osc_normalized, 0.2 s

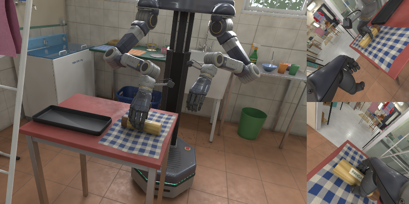R 583 -122 36, 0 0 -100, 99 -12 0, 45, tips 15 15 124, 21 75 126, 4 75 126, -13 73 122, -27 71 109. L 452 90 90, 0 0 -100, -89 46 0, 40, tips 15 -19 124, 21 -74 125, 4 -74 125, -12 -75 122, -27 -77 109. Base. Camera 1334 -28 501, -90 -7 -43, -12 99 9

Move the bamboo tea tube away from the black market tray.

[-0.001, 0.001, -0.023, 0.000, 0.000, 0.000, 0.36, -0.002, -0.067, 0.016, -0.002, 0.039, 0.008, 0.002, 0.022, 0.011, 0.002, 0.010, 0.001, 0.000, 0.000, 0.000, 0.000, 0.000, 0.000, 0.000, 0.000, 0.000, 0.16, 0.000, 0.000, 0.000, 0.000, 0.000, 0.000, 0.000, 0.000, 0.000, 0.000, 0.000, 0.000, 0.000, 0.000, 0.000, 0.000, 0.000, 0.000]
